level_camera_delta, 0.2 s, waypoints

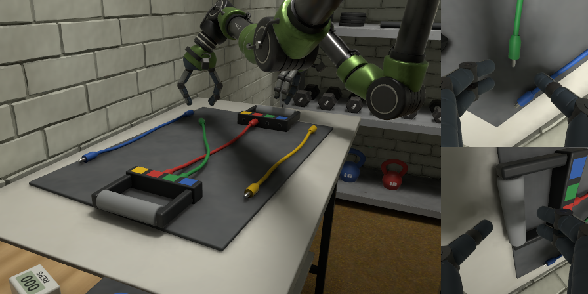R 195 278 1138, -35 90 -27, -44 -41 -80, 51, tips 0 -35 145, 12 34 147, -12 34 147. L -56 271 1074, 0 100 0, -99 0 -15, 46, tips 0 32 145, 12 -30 146, -12 -31 146. Base. Camera 349, 0 36 93, 100 -1 0

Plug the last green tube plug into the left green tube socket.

R500500500500500500482t500515497i500489498m500489498 L506546478500499499488t500492500i500506500m500506500 B501500500
